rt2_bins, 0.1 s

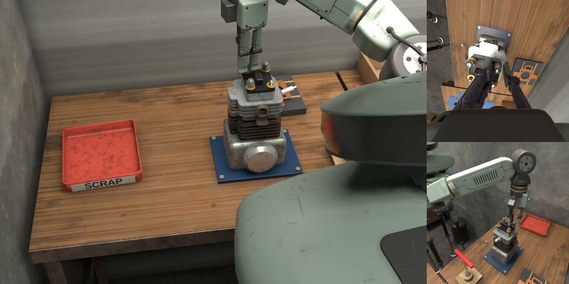R 748 -8 248, 0 0 -100, 100 8 0, 21. Base. Camera -133 288 846, 73 -19 -66, -26 -97 -2

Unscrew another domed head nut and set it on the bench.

0 128 128 128 128 128 108 239 128 128 128
